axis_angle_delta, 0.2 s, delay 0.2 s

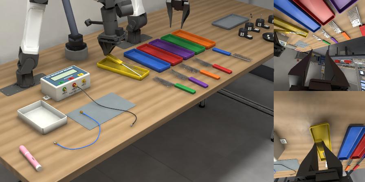R 174 22 873, 11 9 -99, -20 98 7, 20. L 339 260 972, 33 -57 -75, 85 52 -2, 42. Camera 1352 -1031 1606, -60 63 -50, 72 70 2

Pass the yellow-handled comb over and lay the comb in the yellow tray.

right position: -0.8 -0.1 -2.9; rotation: 0.83 -0.49 0.26 0.6; gripper: 0.9
left position: 0.0 0.0 0.0
